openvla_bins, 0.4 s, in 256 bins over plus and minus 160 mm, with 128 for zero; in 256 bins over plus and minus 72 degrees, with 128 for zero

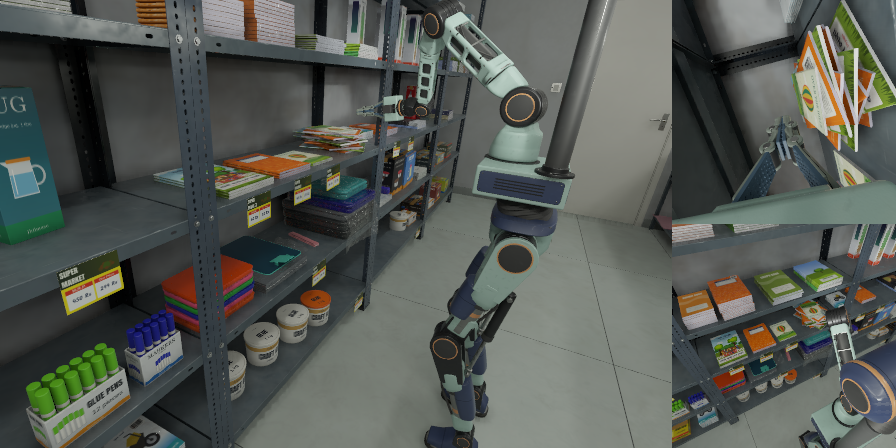R 109 -479 1579, -81 -9 57, 9 95 28, 0. Base. Camera 1263, 5 -92 -38

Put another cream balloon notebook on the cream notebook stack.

68 132 176 120 127 114 0 128 128 128
